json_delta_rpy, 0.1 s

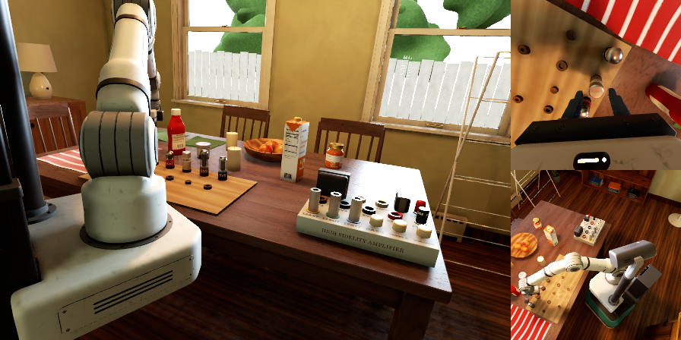R 365 572 110, 0 0 -100, 59 81 0, 48. Base. Camera -117 -536 400, 65 69 -32, 74 -67 6

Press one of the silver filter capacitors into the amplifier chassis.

{}
